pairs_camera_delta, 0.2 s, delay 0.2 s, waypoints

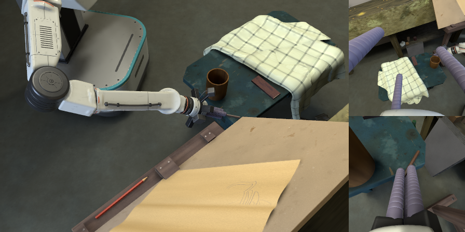R 177 -8 1309, 82 17 55, 55 5 -84, 9. L 198 -614 1124, 48 85 -21, -86 42 -28, 116. Camera 1463, -2 -55 -83

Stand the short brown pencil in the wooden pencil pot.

R: position x=-6 y=-41 z=-60 rotation rx=+14.7 ry=+6.7 rz=+13.9 grip=-9 | L: position x=+0 y=+0 z=+0 rotation rx=+0.0 ry=+0.0 rz=+0.0
